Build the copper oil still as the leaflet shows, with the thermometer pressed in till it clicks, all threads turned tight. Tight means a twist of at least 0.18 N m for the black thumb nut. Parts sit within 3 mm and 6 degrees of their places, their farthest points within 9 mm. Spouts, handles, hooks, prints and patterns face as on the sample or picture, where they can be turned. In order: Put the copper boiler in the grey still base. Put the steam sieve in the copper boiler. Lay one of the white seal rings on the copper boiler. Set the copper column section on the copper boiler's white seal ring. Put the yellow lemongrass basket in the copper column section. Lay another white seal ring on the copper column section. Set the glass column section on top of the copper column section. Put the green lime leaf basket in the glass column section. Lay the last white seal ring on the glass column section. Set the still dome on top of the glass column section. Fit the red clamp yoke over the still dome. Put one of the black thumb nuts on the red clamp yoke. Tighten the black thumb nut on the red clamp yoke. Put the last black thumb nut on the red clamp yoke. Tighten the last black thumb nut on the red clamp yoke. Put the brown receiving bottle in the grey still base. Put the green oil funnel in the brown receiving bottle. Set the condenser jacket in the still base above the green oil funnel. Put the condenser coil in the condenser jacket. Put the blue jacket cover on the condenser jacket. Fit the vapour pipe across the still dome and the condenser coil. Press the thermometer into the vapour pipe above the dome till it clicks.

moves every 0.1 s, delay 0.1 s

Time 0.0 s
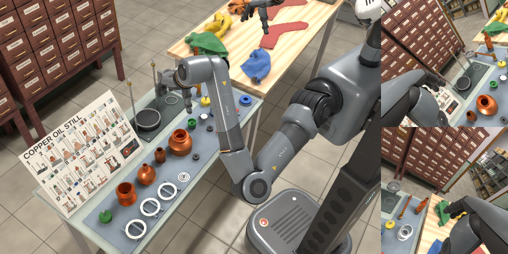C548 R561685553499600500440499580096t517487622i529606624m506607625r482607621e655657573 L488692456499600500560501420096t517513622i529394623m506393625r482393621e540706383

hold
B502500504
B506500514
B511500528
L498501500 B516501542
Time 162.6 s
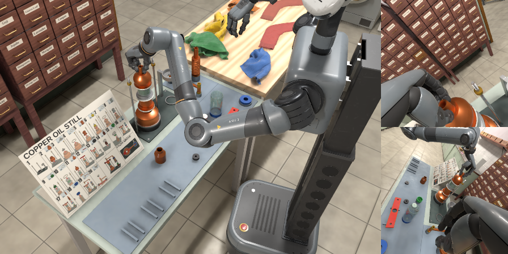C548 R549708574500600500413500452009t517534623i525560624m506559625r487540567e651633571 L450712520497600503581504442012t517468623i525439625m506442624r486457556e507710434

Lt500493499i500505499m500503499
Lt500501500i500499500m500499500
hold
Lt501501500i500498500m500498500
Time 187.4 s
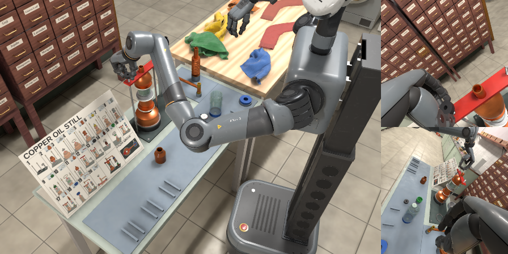C548 R549708574500600500413500452009t517534623i525560624m506559625r487540567e651633571 L439708506500600502581501442021t516476623i525437625m506438625r486458556e503697421

L500506500
L500505500
L500505500
L500505500
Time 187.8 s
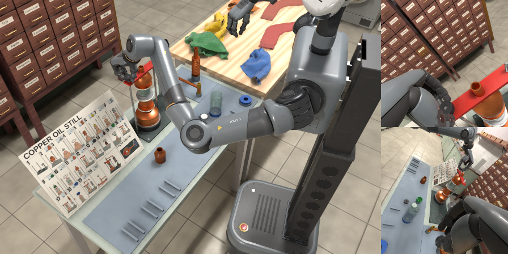C548 R549708574500600500413500452009t517534623i525560624m506559625r487540567e651633571 L439711506500600502581501442021t516476623i525437625m506438625r486458556e504699420

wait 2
L500502500500500500500t501486497m500505498r500499500
Lt500493499i500504499m500502499
Lt501500500i500499500m500499500r500501500
Lt500501500r500501500
Lt500502500i500498500m500498500
Lt500502500i500498500m500498500
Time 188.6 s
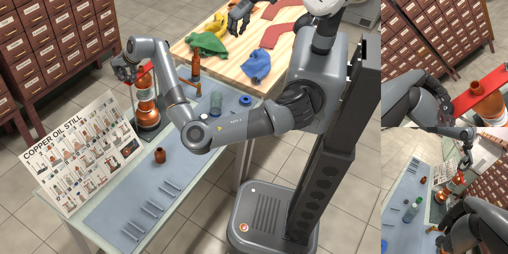C548 R549708574500600500413500452009t517534623i525560624m506559625r487540567e651633571 L439711506500600502581502442024t516477624i525436625m506437625r487458556e504699420

Lt500503500i500497500m500496500
Lt501506500i501490500m500490500r500501504
Lt501504500i501492500r500501505
Lt500501500r500501505
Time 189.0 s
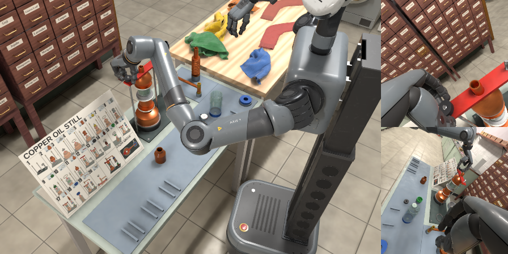C548 R549708574500600500413500452009t517534623i525560624m506559625r487540567e651633571 L439712506500600502581501442031t516480624i525432625m506433625r487458557e504699420

Lt500498500i500499499r500501506
Lr500501505
Lr500500504
Lr500500502
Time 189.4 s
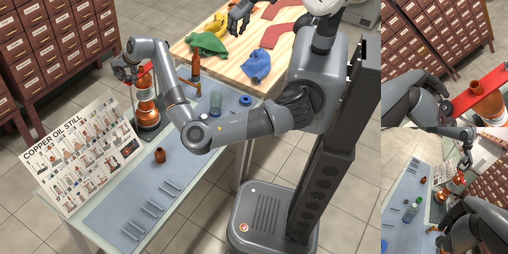C548 R549708574500600500413500452009t517534623i525560624m506559625r487540567e651633571 L439712506500600502581502442037t517481624i526427624m506426625r487460565e504699420

hold
Lr500500501
L498499502499500501500
L494497505498500501500
L488497503498500501500
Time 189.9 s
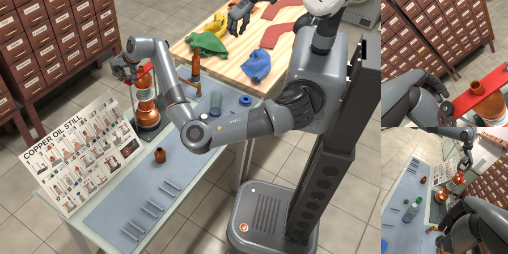C548 R549708574500600500413500452009t517534623i525560624m506559625r487540567e651633571 L438712506499600501581501442038t517481624i526427624m506426625r487460567e504699421

L482499497499499500500
L479500500500498500500t500493499
L479500511500498500500t501490499
L489500523500498500500t502489499
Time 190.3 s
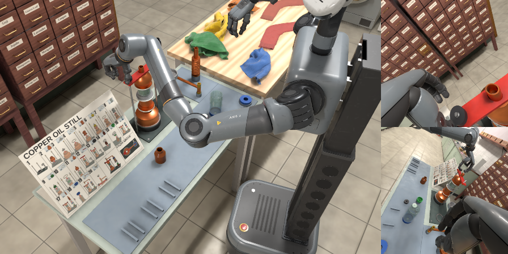C548 R549708573500600501413500451009t517534623i525560624m506559625r487540567e651633571 L429711507499600500583500444041t514485624i526427624m506426625r487460567e502695427

L505500533500498501500t503490499
L519500522500498501500t504495500
L526499497500498501500t502500500
L518499479500498500500t500504501e502508474
